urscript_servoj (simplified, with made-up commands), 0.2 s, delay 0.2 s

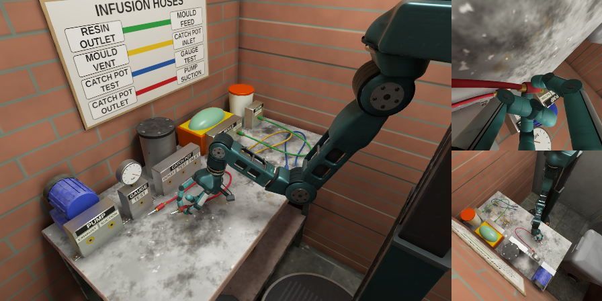R joints -26 15 105 1 -108 -54, 467 275 61, 24 71 -66, 0 68 73, 25, tips 0 30 106, 14 8 150, -15 8 151. Torso joints 709. Base. Camera -16 649 705, 53 -63 -57, -77 -64 0
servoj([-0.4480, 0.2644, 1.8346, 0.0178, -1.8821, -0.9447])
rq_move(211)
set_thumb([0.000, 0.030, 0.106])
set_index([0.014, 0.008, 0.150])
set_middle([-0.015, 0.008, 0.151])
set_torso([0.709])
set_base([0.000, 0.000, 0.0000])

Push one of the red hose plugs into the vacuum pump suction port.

servoj([-0.5759, 0.0985, 2.0284, 0.1828, -1.8723, -0.4152])
rq_move(237)
set_thumb([0.000, 0.030, 0.107])
set_index([0.002, 0.002, 0.143])
set_middle([-0.002, 0.002, 0.144])
